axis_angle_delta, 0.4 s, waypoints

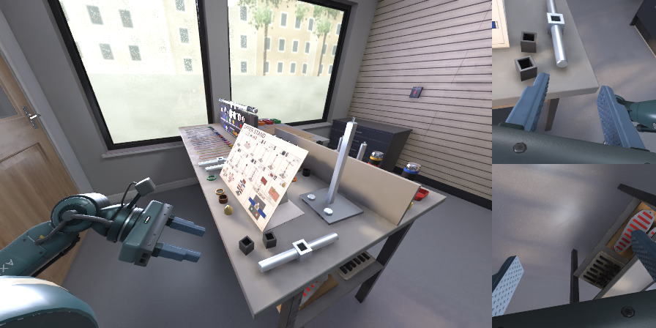R 290 -341 309, 0 0 -100, 0 100 0, 110. L 305 207 145, 35 -81 -48, -92 -40 0, 50. Base. Head 19 27. Camera 116 30 451, 84 29 -45, 33 -95 0

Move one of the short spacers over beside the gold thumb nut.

right position: 0.0 0.0 0.0
left position: 11.3 -9.2 -3.8; rotation: 0.61 0.31 0.73 14.5
base: 0.0 0.0 0.0
